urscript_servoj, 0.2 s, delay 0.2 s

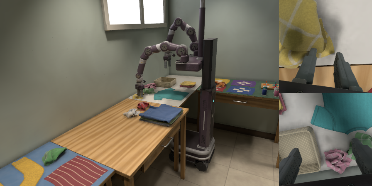R joints -20 16 22 122 0 19 20, 337 -91 1068, 0 0 -100, 1 100 0, 93. L joints 14 74 16 70 1 19 62, 485 293 820, 1 0 -100, -97 23 -1, 34. Torso joints 857. Base. Camera -558 1855 1485, 53 -79 -32, -84 -54 -7
servoj([-0.3404, 0.2777, 0.3912, 2.1370, -0.0071, 0.3341, 0.3531]) # right
rq_move(2) # right
servoj([0.2408, 1.2925, 0.2836, 1.2238, 0.0126, 0.3347, 1.0883]) # left
rq_move(163) # left
set_torso([0.857])
set_base([0.000, 0.000, 0.0000])

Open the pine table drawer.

servoj([0.2469, 1.3098, 0.2822, 1.2062, 0.0134, 0.3373, 1.2986]) # left
